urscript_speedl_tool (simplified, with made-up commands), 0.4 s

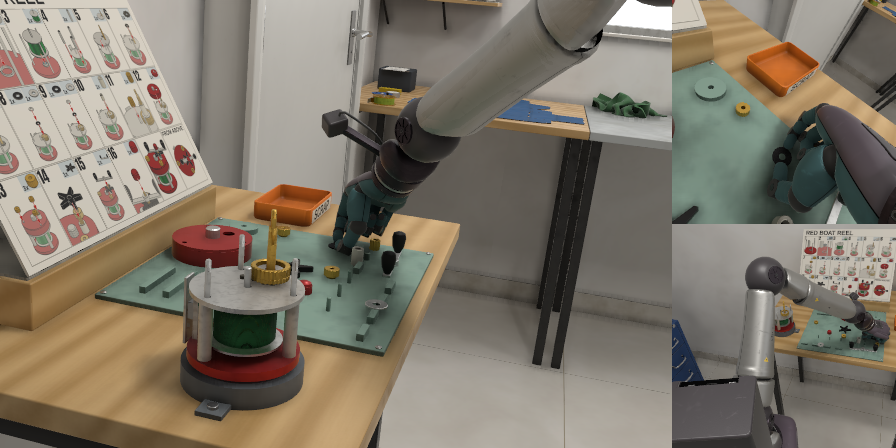R 31 343 995, -31 95 -3, -10 0 100, 10, tips 18 29 107, 18 63 108, 7 44 65, -10 41 58, -21 40 53. Base. Camera 339, 3 29 96, 100 -8 0

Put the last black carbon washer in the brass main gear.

speedl(in_tool([0.041, -0.049, -0.074, 0.00, -0.01, 0.00]), a=5)
rq_move(234)
set_thumb([-0.002, -0.007, 0.001])
set_index([0.001, 0.003, 0.001])
set_middle([0.000, -0.003, 0.005])
set_ring([0.000, 0.002, 0.005])
set_little([-0.001, -0.001, 0.003])
set_base([0.000, 0.000, 0.000])
